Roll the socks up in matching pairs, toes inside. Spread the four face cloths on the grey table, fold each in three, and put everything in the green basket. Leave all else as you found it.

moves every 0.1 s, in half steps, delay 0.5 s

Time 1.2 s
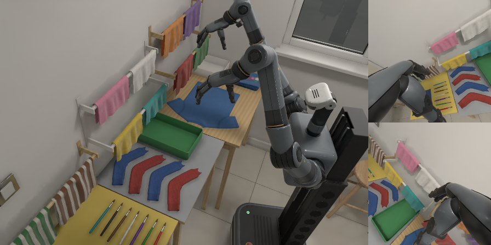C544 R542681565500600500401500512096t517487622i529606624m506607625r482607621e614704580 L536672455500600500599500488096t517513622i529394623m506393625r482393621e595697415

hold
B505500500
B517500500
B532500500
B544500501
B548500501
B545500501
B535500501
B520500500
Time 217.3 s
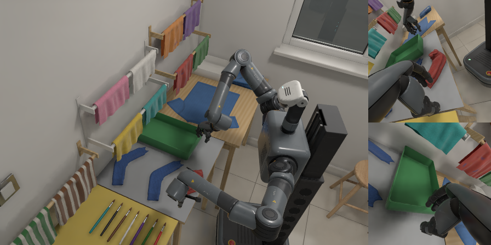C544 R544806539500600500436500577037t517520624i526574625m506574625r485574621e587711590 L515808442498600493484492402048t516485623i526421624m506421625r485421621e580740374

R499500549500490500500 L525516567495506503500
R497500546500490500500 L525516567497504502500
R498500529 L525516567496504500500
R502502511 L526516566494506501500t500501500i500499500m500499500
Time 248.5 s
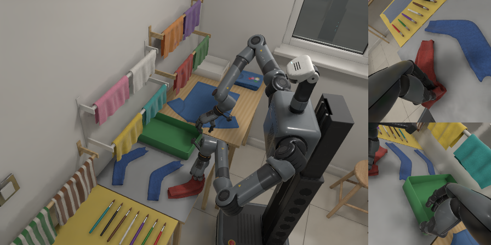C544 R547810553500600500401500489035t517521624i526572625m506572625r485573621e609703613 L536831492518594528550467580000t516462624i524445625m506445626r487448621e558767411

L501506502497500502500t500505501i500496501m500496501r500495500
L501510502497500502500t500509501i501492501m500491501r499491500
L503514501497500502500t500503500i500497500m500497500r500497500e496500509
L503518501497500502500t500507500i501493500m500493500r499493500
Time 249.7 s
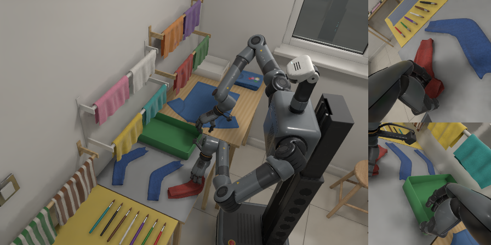C544 R548809553500600500401500489035t517521624i526572625m506572625r485573621e609703613 L537835493514597522551474582035t517480624i526429624m506428624r485425621e557768416

hold
Li501493501
Lm500496502
hold
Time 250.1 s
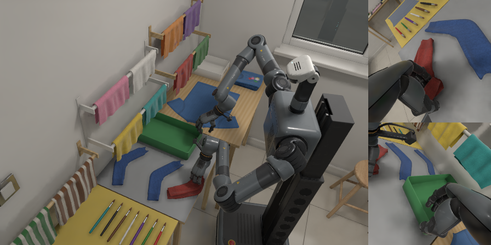C544 R548809553500600500401500489035t517521624i526572625m506572625r485573621e609703613 L537835493513597522551474582039t517481624i526426624m506425624r485425621e557768416

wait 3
L506508490501512497500
L512506481501526497500
L515506478502530499500
L515506478502530499500m500497501
L514508476499530498500
L511508475499530498500m500498501e502476467
L511508475501530497500i500497500
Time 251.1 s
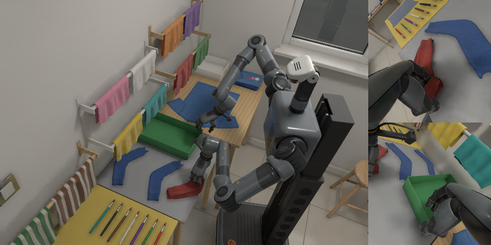C544 R547810553500600500401500489035t517521624i526572625m506572625r485573621e609703613 L537834492515597521557474578040t517481624i526424625m506424625r485425621e557767413

L510508473501530497500
L508506474501530497500i500498500m500499500
L507506473501532497500
L506508474501530497500i500499500
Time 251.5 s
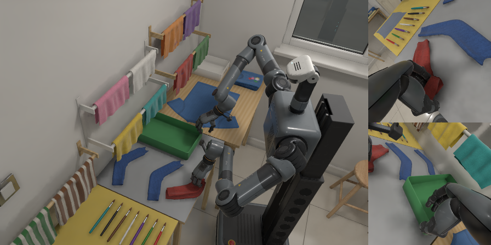C544 R547809553500600500401500489035t517521624i526572625m506572625r485573621e609703613 L540834487519597516575475561042t517481624i526423625m506424625r485425621e558762406

L503506473499530498500
L503506473499530498500e508472470
L501506474501530497500i500499501e508470470
L498506473501530497500e511472471
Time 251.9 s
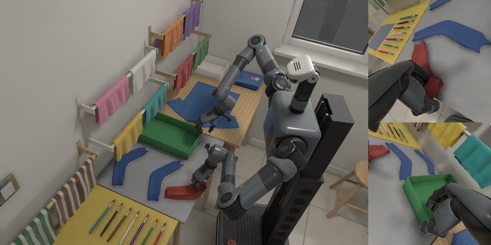C544 R547810553500600500401500489035t517521624i526572625m506572625r485573621e609703613 L542834482522597512586475545041t517481624i526423625m506424625r485425621e559758399

L497506474499530498500e512474472
L497506474499530498500i500498500e513474474
L494506473499532498500e512474477
L494506473501530497500
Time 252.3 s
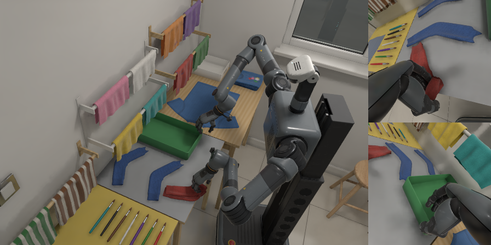C544 R547810553500600500401500489035t517521624i526572625m506572625r485573621e609703613 L542834477525597506594475524040t517481624i526424624m506425624r485425621e561752393

L492506474501530497500
L489506474499530498500
L488506475500530500500
L489506476500530500500m500498501
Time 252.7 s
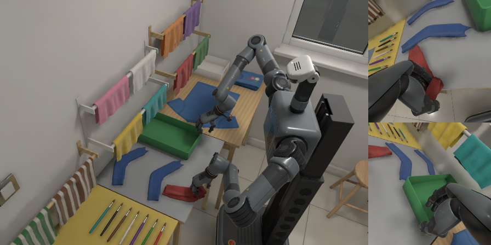C544 R547810553500600500401500489035t517521624i526572625m506572625r485573621e609703613 L541834471525597499597475498040t517481624i526425625m506425624r485425621e564746388

L487506478499528498500
L491506484499516498500
L498506492499506498500
hold
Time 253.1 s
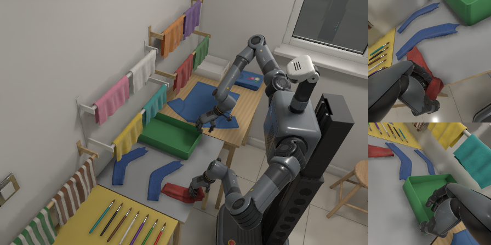C544 R547809553500600500401500489035t517521624i526572625m506572625r485573621e609703613 L539834466525597494594475476040t517481624i526425625m506425624r485425621e566741383

Lm500497501
L501506497500498500500t500501500i500497501m500496501r500499500
L504508495502496508500
L509508495505494516500t500502500i500496500m500495501r500498500
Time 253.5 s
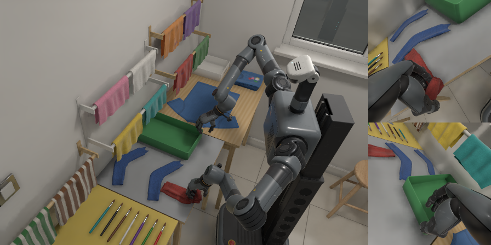C544 R547809553500600500401500489035t517521624i526572625m506572625r485573621e609703613 L537834464523597491590475464040t517481624i526425625m506425625r485425621e568738382

L511510496507492519500i500495500m500495501
L510510497507490519500t500502500i500495500m500494501r500498500e520522491
L508510498507490519500t500502500e517520493
L506510499508492521500i500497500m500496500
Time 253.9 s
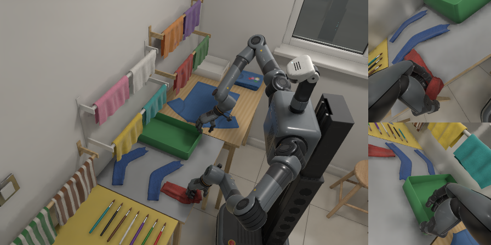C544 R547810553500600500401500489035t517521624i526572625m506572625r485573621e609703613 L537834463521598492591478464040t517482624i526425625m506425625r485424621e569739381

L506512499509494523500
L506512499507496524500
L506512499507498524500m500499500
L503512498508498526500i500500499
